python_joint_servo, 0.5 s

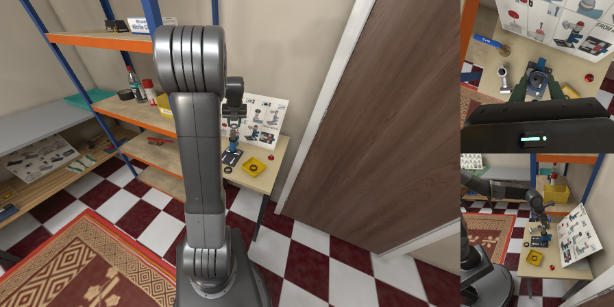R joints 16 25 80 -1 53 1, 580 -221 208, 34 -10 -93, -29 -96 0, 40. Torso joints 393. Base. Camera -81 -29 624, 72 -19 -67, -25 -97 0
arm.servo_j([0.278, 0.443, 1.401, -0.009, 0.926, 0.014])
arm.gripper.move(0.040)
torso.move(0.393)
base.move(0.000, 0.000, 0.000)

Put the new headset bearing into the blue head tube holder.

arm.servo_j([0.269, 0.452, 1.420, -0.003, 0.894, 0.013])
arm.gripper.move(0.030)
